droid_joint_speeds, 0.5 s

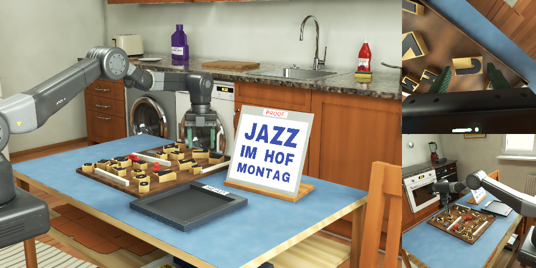R joints -4 79 18 0 82 -37, 829 -14 50, 0 0 -100, 65 -76 0, 68. Torso joints 462. Base. Camera -381 -1232 530, 68 69 -25, 71 -71 -1

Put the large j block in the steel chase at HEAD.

[0.00, 0.03, 0.02, 0.00, -0.05, 0.00, 0.51, 0.000, 0.000, 0.000, 0.000]
